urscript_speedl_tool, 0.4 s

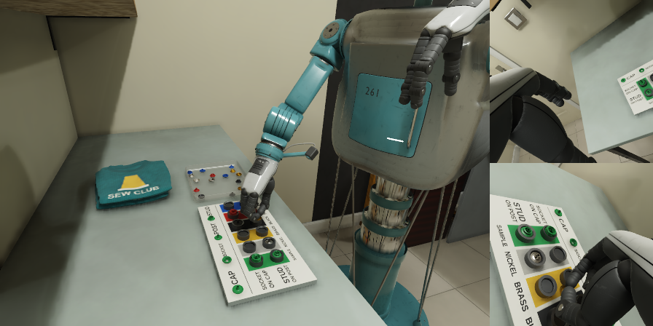R 28 386 561, -2 100 -3, -61 -3 -79, 0, tips 17 37 106, 19 52 109, 6 44 69. L 272 80 435, 0 100 0, 83 0 56, 96, tips 15 12 123, 21 -106 124, 4 -106 125. Base. Camera 429, 0 41 91, 100 0 0

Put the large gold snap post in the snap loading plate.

speedl(in_tool([0.031, 0.010, 0.027, 0.00, 0.00, 0.00]), a=5) # right
rq_move(255) # right
set_thumb([0.000, 0.000, 0.000]) # right
set_index([0.000, 0.000, 0.000]) # right
set_middle([0.000, 0.000, 0.000]) # right
speedl(in_tool([0.000, 0.000, 0.000, 0.00, 0.00, 0.00]), a=5) # left
rq_move(0) # left
set_thumb([0.000, 0.000, 0.000]) # left
set_index([0.000, 0.000, 0.000]) # left
set_middle([0.000, 0.000, 0.000]) # left
set_base([0.000, 0.000, 0.000])
